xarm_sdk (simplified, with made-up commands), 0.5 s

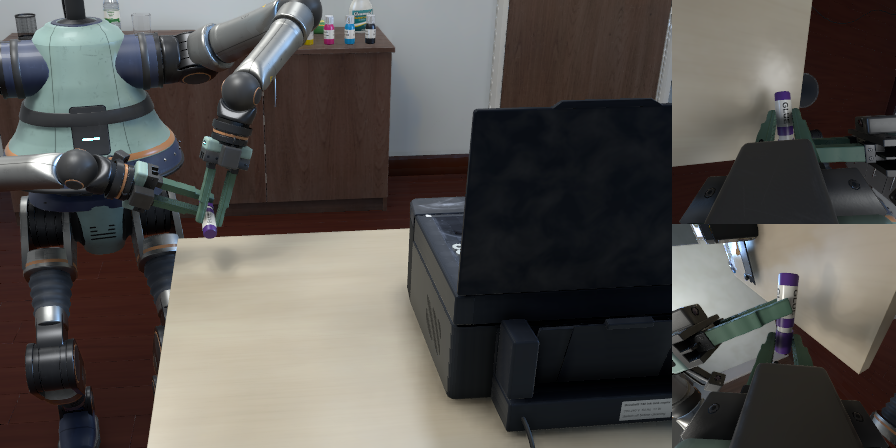R 445 181 102, -2 92 -40, -28 -39 -87, 24. L 493 186 96, 16 -32 -93, 1 -95 33, 22. Camera 1829 7 680, -87 27 -41, 29 96 0
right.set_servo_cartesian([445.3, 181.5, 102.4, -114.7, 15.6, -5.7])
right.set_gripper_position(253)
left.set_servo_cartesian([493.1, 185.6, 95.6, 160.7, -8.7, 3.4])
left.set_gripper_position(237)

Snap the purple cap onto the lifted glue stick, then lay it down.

right.set_servo_cartesian([451.9, 179.7, 101.0, -114.6, 14.1, -5.3])
right.set_gripper_position(0)
left.set_servo_cartesian([490.7, 185.6, 95.4, 160.8, -8.4, 3.4])
left.set_gripper_position(0)
